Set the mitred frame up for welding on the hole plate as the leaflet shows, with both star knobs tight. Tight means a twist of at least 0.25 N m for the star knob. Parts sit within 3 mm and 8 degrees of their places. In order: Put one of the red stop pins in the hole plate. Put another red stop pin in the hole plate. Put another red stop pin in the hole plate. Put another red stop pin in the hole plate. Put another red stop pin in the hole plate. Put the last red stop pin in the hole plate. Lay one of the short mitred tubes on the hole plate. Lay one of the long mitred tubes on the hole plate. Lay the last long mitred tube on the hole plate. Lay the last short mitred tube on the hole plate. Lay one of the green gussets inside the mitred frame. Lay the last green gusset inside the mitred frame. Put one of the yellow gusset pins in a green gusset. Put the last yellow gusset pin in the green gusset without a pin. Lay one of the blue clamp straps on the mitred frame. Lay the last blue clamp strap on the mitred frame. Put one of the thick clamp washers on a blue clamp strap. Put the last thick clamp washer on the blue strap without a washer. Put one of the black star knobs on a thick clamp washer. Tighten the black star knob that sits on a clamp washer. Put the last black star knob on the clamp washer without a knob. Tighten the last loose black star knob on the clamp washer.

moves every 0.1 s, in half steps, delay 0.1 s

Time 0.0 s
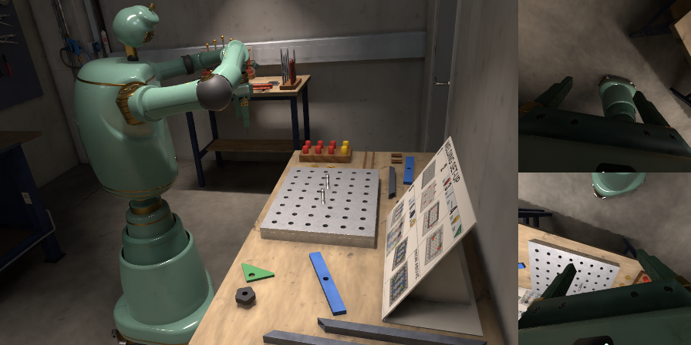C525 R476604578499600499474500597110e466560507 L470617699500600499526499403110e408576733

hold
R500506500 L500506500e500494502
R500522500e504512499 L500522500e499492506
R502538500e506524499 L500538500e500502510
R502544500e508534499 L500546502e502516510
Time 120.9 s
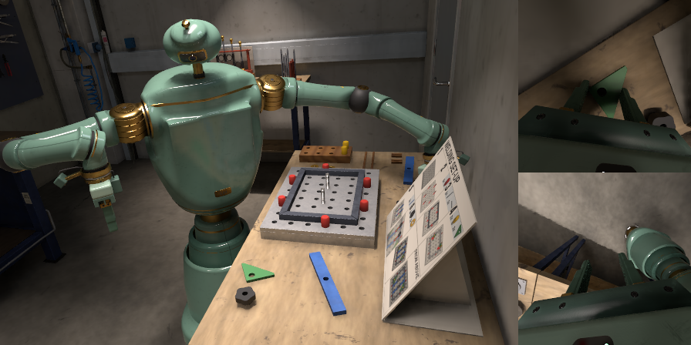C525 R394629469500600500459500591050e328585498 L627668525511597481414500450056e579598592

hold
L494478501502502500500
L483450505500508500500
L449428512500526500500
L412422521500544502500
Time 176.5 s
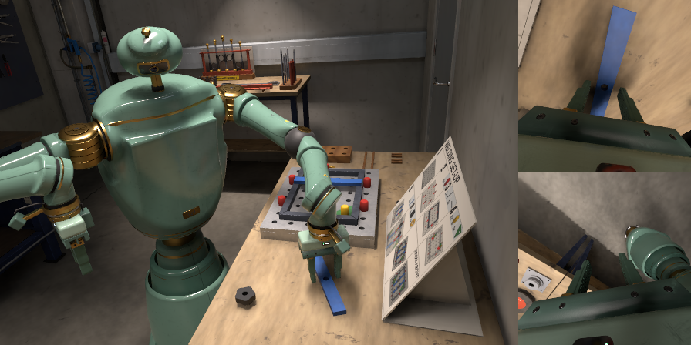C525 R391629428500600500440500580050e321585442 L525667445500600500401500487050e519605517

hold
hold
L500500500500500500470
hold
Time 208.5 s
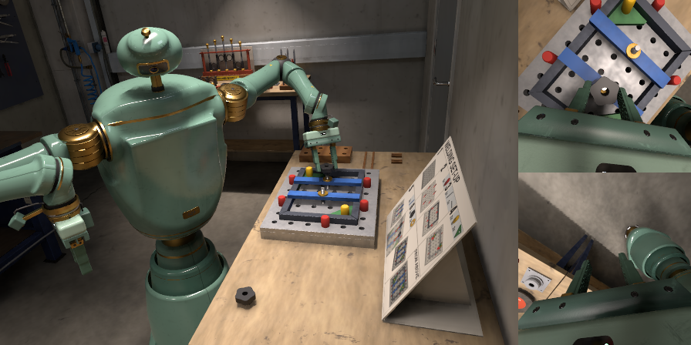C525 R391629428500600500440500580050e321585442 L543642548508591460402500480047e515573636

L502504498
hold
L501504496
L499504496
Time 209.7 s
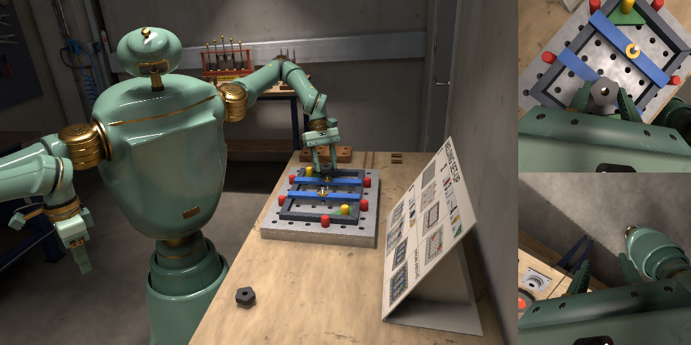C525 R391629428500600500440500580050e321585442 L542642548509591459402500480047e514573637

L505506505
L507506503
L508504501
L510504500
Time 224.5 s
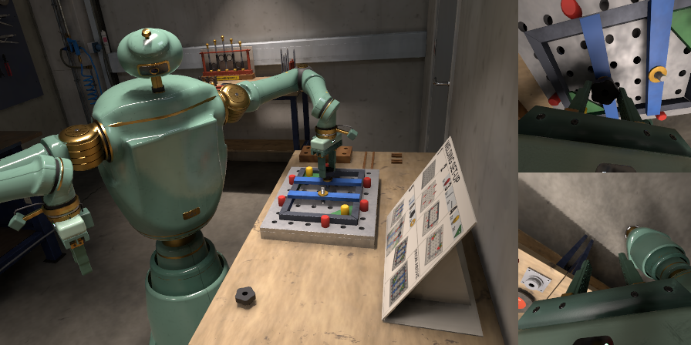C525 R391629428500600500440500580050e321586442 L543645548500600500426500433046e533580619

L500498502498616500500
L500498502498616500500
L500498502498616500500
L500498502500618500500
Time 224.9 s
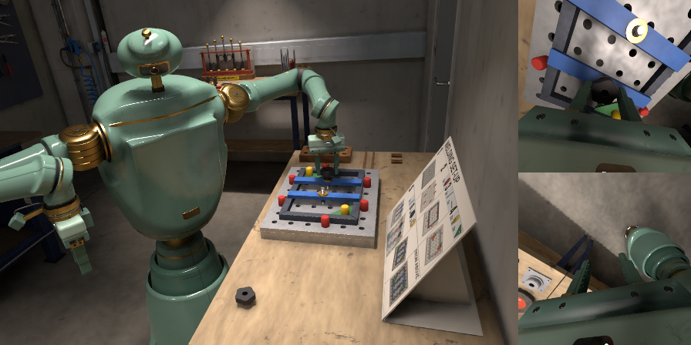C525 R391629428500600500440500580050e321586442 L543645548500600500401500513046e533580619

L500498502500616500500
L502498502500618500500
L502498502500618500500
L502498502500614500500
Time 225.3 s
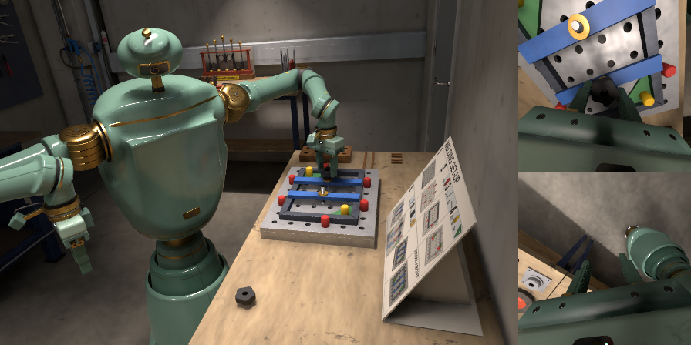C525 R391629428500600500440500580050e321586442 L543645548500600500456500590046e533581619

L502498502500616500500
L502498502498616500500
L502498502498618500500
L502498502500616500500
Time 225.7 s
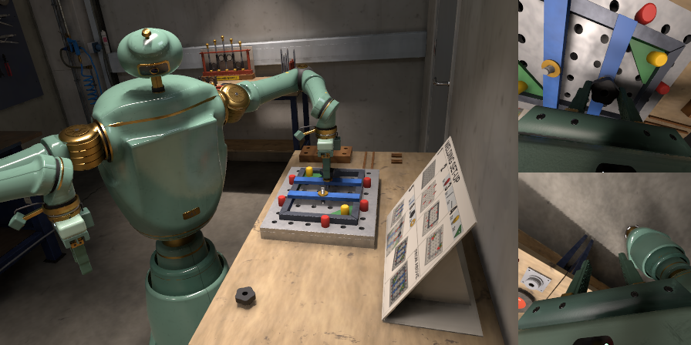C525 R391629428500600500440500580050e321586442 L543645548500600500530500595046e533581619

L502498500498616500500
L502498500498618500500e500508502
L502498500498618500500
L502498500498604500500
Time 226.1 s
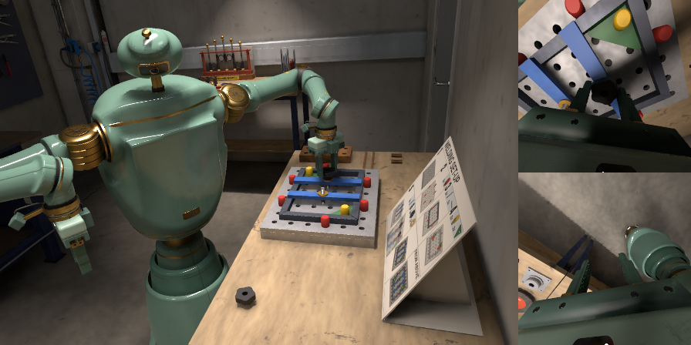C525 R391629428500600500440500580050e321586442 L543645548500600500596500528046e533582619

L502498500500580500500
L502498500500552500500
hold
hold
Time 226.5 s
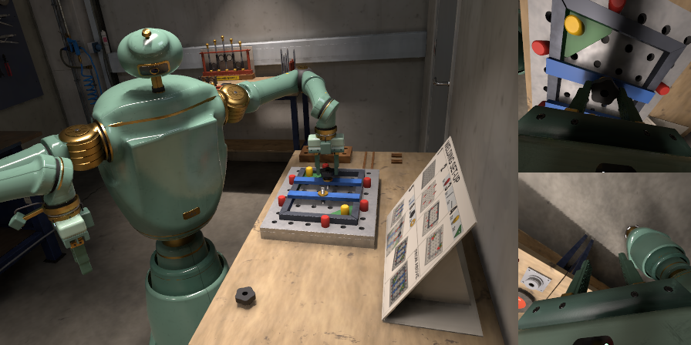C525 R391629429500600500440500580050e321586442 L543645548500600500598500479046e533582619

L500498500500500500500
hold
L500500500
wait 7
L500500500500500500514
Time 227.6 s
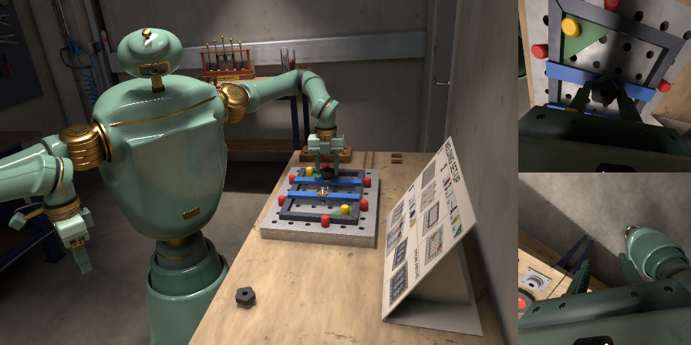C525 R391629429500600500440500580050e321586442 L543645548501600500597499476046e533582619

L500500500500500500512
hold
hold
L498498500500488500500
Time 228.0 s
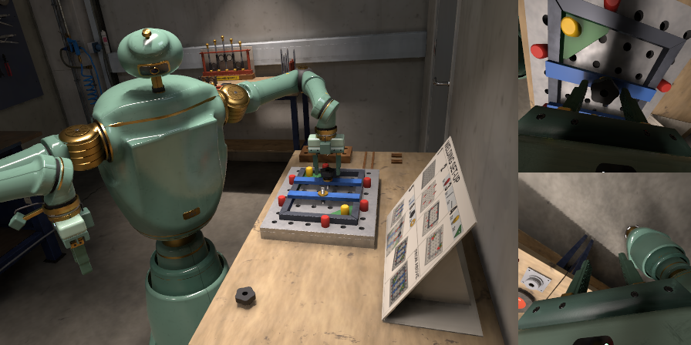C525 R391629428500600500440500580050e321586442 L543645548501600500597499476058e533582619

L500498500500446502500
L500498500500404502500
L500498502500386500500
L500500502500384498500
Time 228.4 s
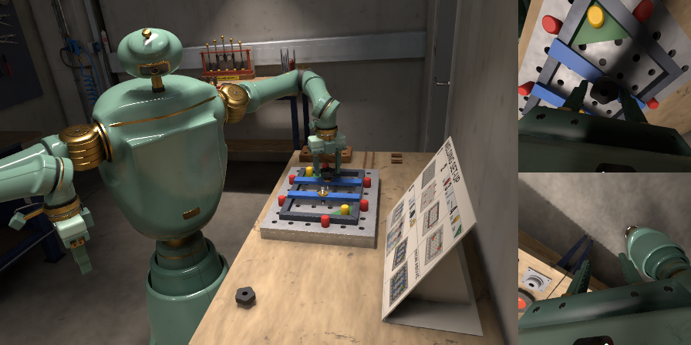C525 R392629428500600500440500580050e321586442 L543645548499600500597501524058e533582619

L500500500500382500500
L500500500500382500500
L500498500500384500500
L500498500500384500500
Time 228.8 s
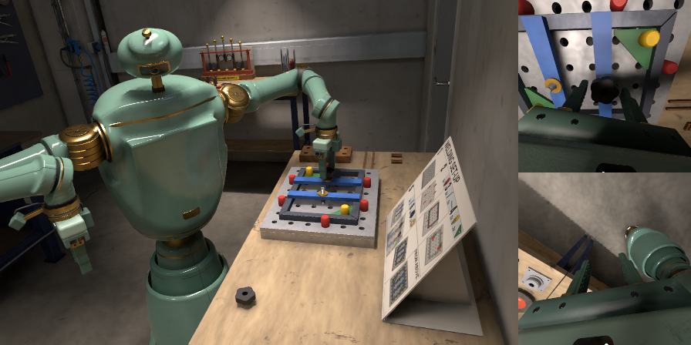C525 R392629428500600500440500580050e321586442 L543645548500600500543500590058e533581619

L498500500502384500500
L500500500502384500500
L500500500500382500500
L500498502500382500500
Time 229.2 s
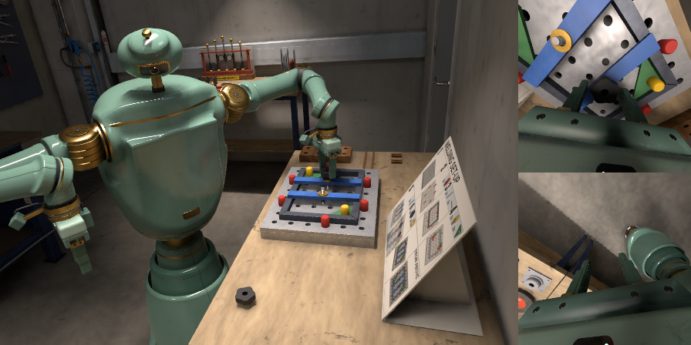C525 R392629428500600500440500580050e321586442 L543645548500600500459500591058e533580619

L498498502500382502500e500504500
L498498500500384500500
L500500500500384500500
L500500500500382500500
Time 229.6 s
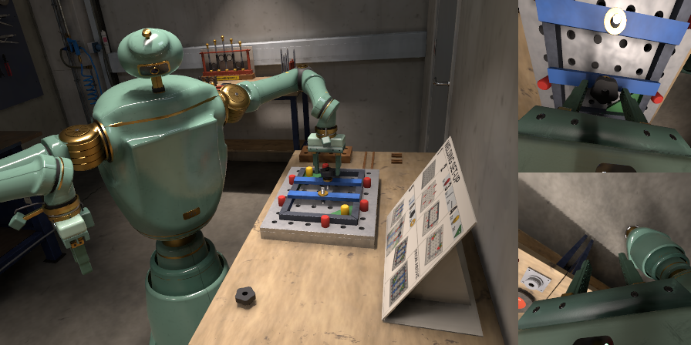C525 R392629428500600500440500580050e321586442 L543645548500600500401500516058e533580619

L500500500500382500500
L498500500500384502500
L498498502500382502500
L500498502500382500500
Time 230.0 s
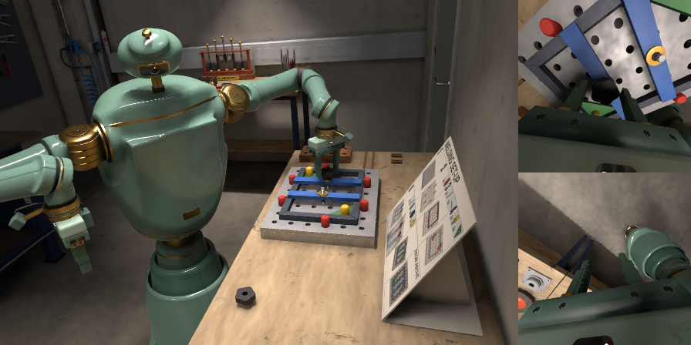C525 R392629428500600500440500580050e321586442 L543645548500600500425500434058e533579619

L500500500500382500500
L500500500500388500500
L500498500500408500500
L498500500500436502480e500508502
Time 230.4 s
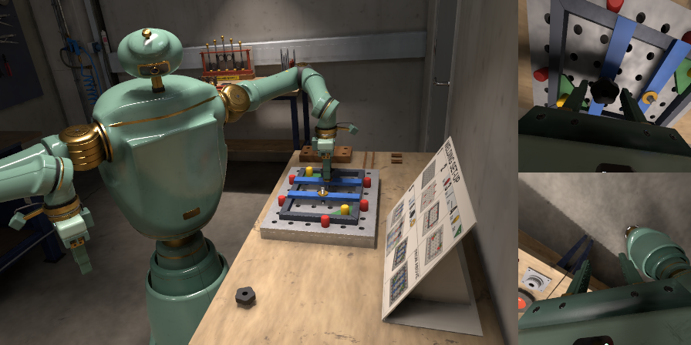C525 R392629428500600500440500580050e321586442 L543645548500600500488500401058e533579619

L498500500500468500500
L500498502500490500500
hold
L500498502500512500491
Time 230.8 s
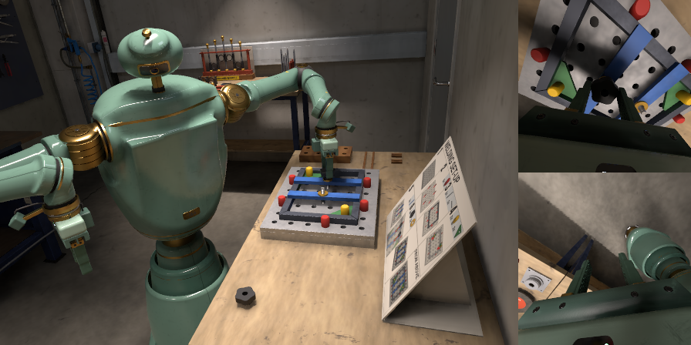C525 R391629428500600500440500580050e321586442 L543645548500600499509500400046e533580619

L500500502500554500500
L500500502500596500500
L500500502500614500500
L500500502500618500500
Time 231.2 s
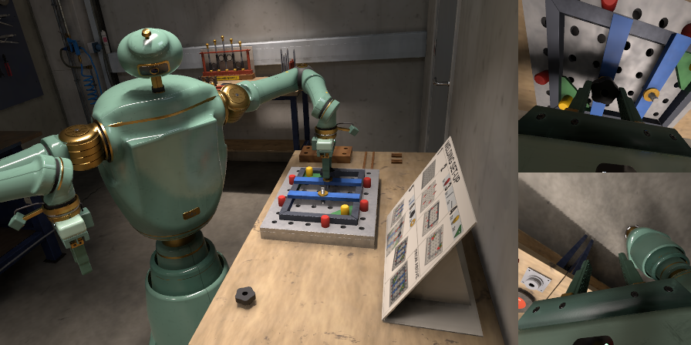C525 R391629428500600500440500580050e321586442 L543645548500600500462500407046e533580619

L500500502500618500500
L500498502498618500500
L500498502498618500500
L500498502498620500500
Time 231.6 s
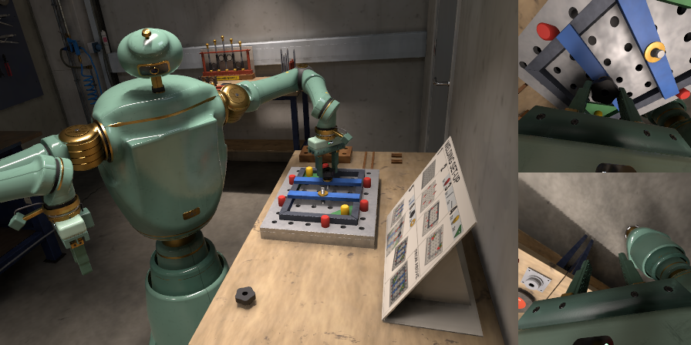C525 R391629428500600500440500580050e321586442 L543645548500600500405500468046e533580619

L500498502498620500500
L500498502498618500500
L500498502500618500500
L500498502500620500500
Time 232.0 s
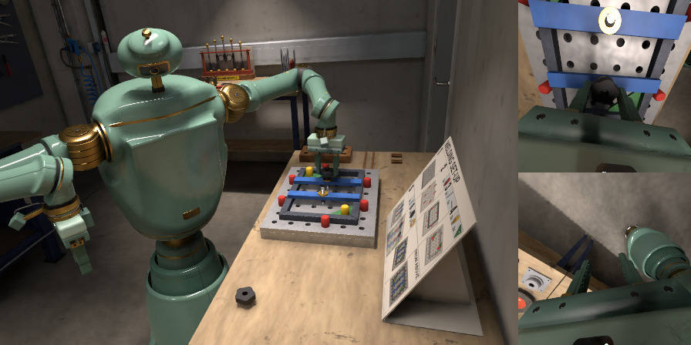C525 R391629428500600500440500580050e321586442 L543645548500600500422500562046e533580619

L500498502500618500500
L502498502500618500500
L502498502498618500500
L502498502498618500500
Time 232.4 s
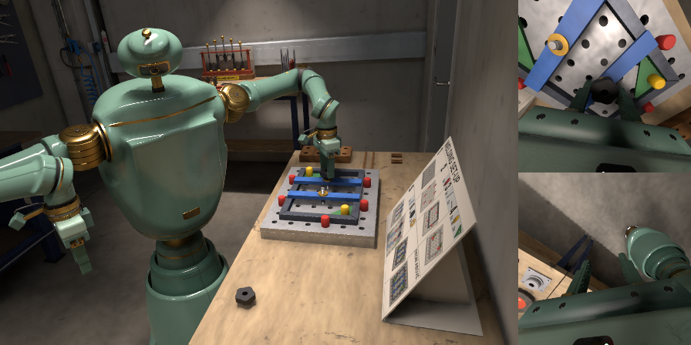C525 R391629428500600500440500580050e321586442 L543645548500600500497500600046e533580619

L502498502498618500500
L502498502498618500500e500510502
L502498500498618500500
L502498500498618500500
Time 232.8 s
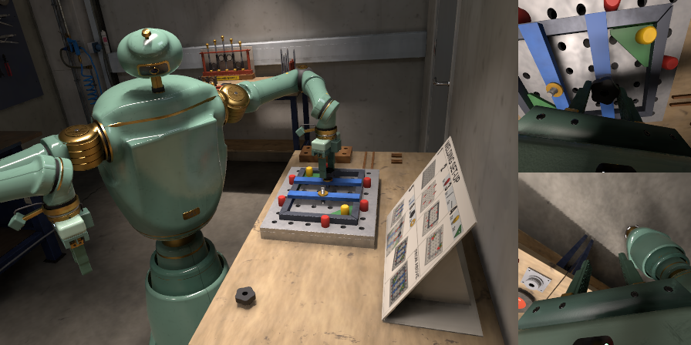C525 R391629428500600500440500580050e321586442 L543645548500600500568500574046e533581619

L500498500498618500500
L500498500498610500500
L500498500498590502500
L500498500498564502500
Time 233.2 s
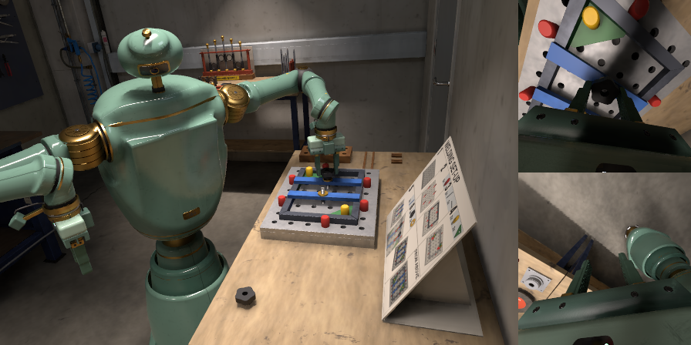C525 R391629428500600500440500580050e321586442 L543645548501600500600499493046e533582619

L500498500498534502500
hold
hold
L500498500500500502515
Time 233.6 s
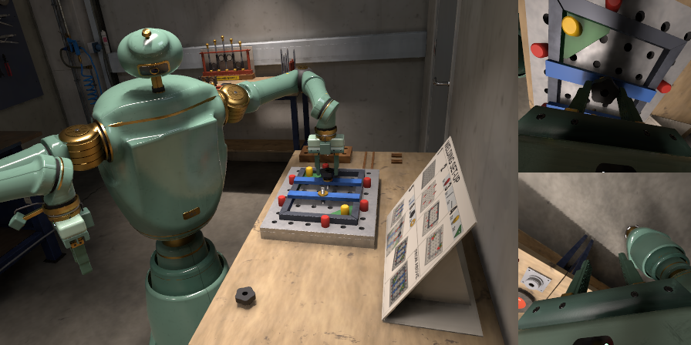C525 R391629428500600500440500580050e321586442 L543645548501600500598499478046e533582619

L500498500500500502512
hold
L500500500500470500500
L500500502500428500500
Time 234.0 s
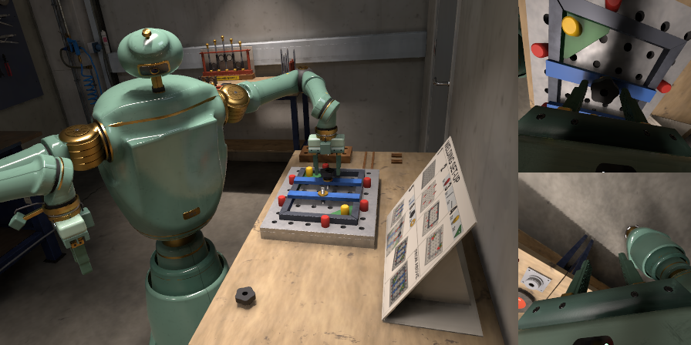C525 R392629428500600500440500580050e321586442 L543645548500600500599500486058e533582619

L500500502500400500500
L500498500500392500500
L498498500500392500500
L498498500500392500500
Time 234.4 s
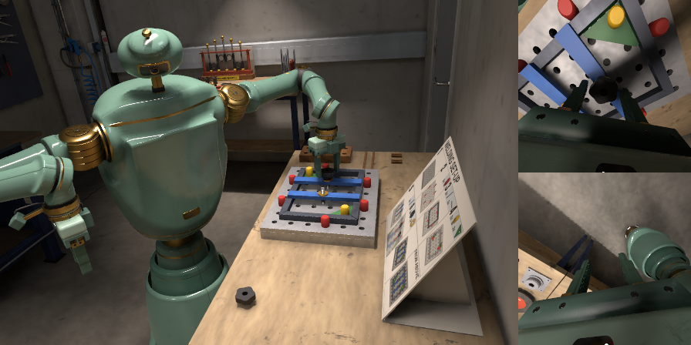C525 R392629428500600500440500580050e321586442 L543645548500600500586500550058e533581619

L500500500500392500500
L500500500500390500500
L500498500500392500500
L498498500502392500500
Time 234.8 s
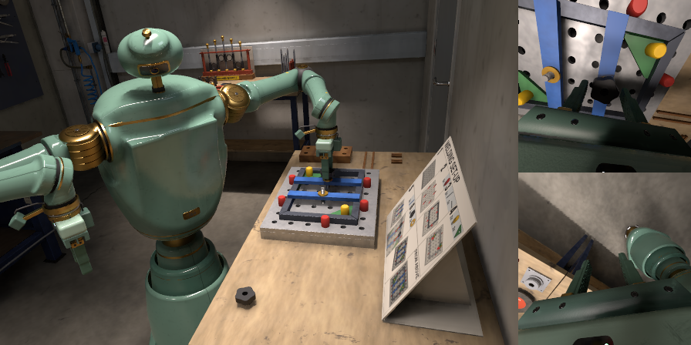C525 R392629428500600500440500580050e321586442 L543645548500600499523501597058e533581619

L498500500502392500500
L500500500500392500500
L500500502500392500500
L498500502500392500500
